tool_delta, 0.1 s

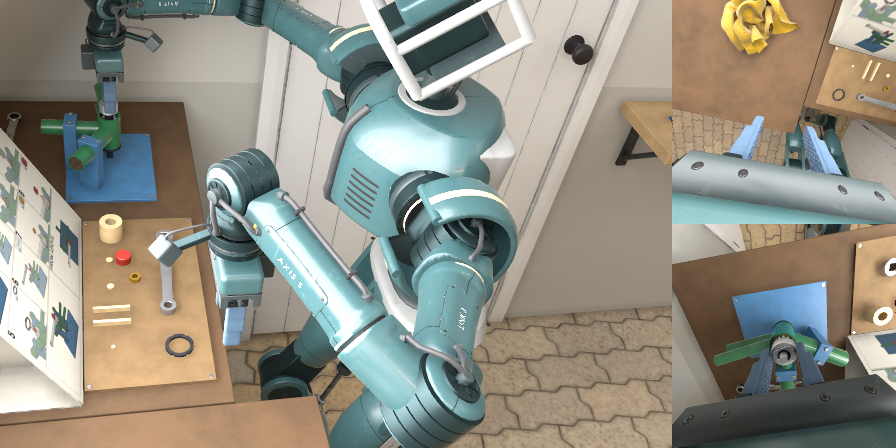R -296 887 1326, 1 100 0, 31 0 -95, 33. L -15 747 684, 0 100 0, -24 0 97, 56. Base. Camera 1040, 10 64 76, 99 -16 0

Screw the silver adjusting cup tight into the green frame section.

R500500505500500500468 L500500500 B500500500
